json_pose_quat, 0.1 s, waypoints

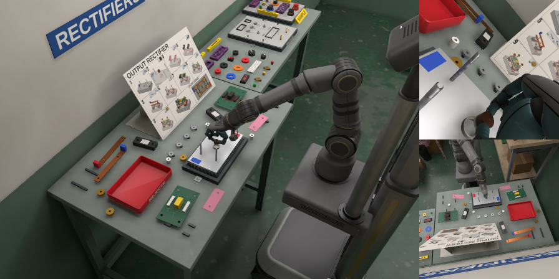R 462 183 69, 0 0 -100, 100 5 0, 7, tips 15 25 90, 15 51 92, 5 38 53. Base. Camera -17 999 1032, 37 -60 -71, -85 -53 0
{"arm": {"position": [0.462, 0.183, 0.069], "rotation": [0.000, 0.688, 0.725, 0.001], "gripper": 0.007, "thumb": [0.015, 0.025, 0.090], "index": [0.015, 0.051, 0.092], "middle": [0.005, 0.038, 0.053]}, "base": [0.000, 0.000, 0.000]}

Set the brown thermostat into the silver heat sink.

{"arm": {"position": [0.462, 0.182, 0.070], "gripper": 0.000, "thumb": [0.015, 0.032, 0.087], "index": [0.016, 0.044, 0.088], "middle": [0.005, 0.037, 0.053]}}
